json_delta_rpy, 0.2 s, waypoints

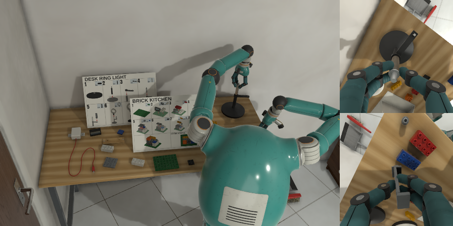R 379 -81 109, 9 18 -98, -86 51 2, 0, tips 0 -7 145, 12 8 146, -12 8 146. L 636 81 203, -1 3 -100, -62 -78 -2, 7, tips 0 12 145, 12 -12 146, -12 -12 146. Base. Camera -1043 156 1416, 73 15 -67, 22 -97 3

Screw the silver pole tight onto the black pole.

{"right": {"position": {"x": 0.2, "y": 0.0, "z": 0.0}, "thumb": {"thumb_x": 0.0, "thumb_y": 25.2, "thumb_z": -15.1}, "index": {"index_x": 0.0, "index_y": -23.8, "index_z": -13.8}, "middle": {"middle_x": 0.0, "middle_y": -23.8, "middle_z": -13.8}}, "left": {"position": {"x": -0.7, "y": 1.1, "z": -1.0}, "rotation": {"roll": 0.0, "pitch": 0.0, "yaw": -27.0}, "grip": 0.00, "thumb": {"thumb_x": 0.0, "thumb_y": -23.9, "thumb_z": -12.0}, "index": {"index_x": 0.0, "index_y": 18.9, "index_z": -9.0}, "middle": {"middle_x": 0.0, "middle_y": 21.9, "middle_z": -10.0}}, "base": {"forward": -0.1, "left": 0.0, "turn_left": 0.0}}
